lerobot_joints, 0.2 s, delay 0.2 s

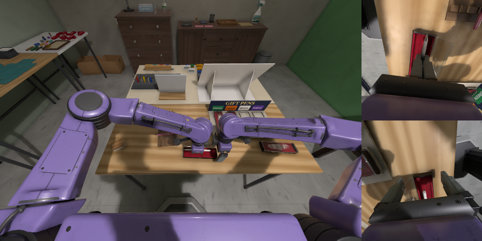R joints 111 55 57 128 -66 -83 5, 386 -185 47, 0 0 -100, -100 2 0, 94. L joints 102 5 70 101 -64 -82 26, 389 -73 43, 9 0 -100, 99 -4 9, 7. Torso joints 663. Base. Head 0 52. Camera 126 -1 613, 62 0 -78, 0 -100 0
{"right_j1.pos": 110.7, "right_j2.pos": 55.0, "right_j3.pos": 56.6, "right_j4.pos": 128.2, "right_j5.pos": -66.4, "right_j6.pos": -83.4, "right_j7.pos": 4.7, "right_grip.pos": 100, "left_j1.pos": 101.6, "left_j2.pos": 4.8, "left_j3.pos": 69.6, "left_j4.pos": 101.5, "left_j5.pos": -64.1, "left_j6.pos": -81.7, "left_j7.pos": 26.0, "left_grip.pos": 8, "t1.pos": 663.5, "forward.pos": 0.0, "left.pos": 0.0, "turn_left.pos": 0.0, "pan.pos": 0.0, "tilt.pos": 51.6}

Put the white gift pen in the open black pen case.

{"right_j1.pos": 110.8, "right_j2.pos": 55.1, "right_j3.pos": 56.7, "right_j4.pos": 128.3, "right_j5.pos": -66.3, "right_j6.pos": -83.4, "right_j7.pos": 4.7, "right_grip.pos": 100, "left_j1.pos": 99.4, "left_j2.pos": 4.0, "left_j3.pos": 68.4, "left_j4.pos": 100.9, "left_j5.pos": -67.9, "left_j6.pos": -80.3, "left_j7.pos": 26.8, "left_grip.pos": 0, "t1.pos": 663.0, "forward.pos": 0.0, "left.pos": 0.0, "turn_left.pos": 0.0, "pan.pos": 0.0, "tilt.pos": 51.6}
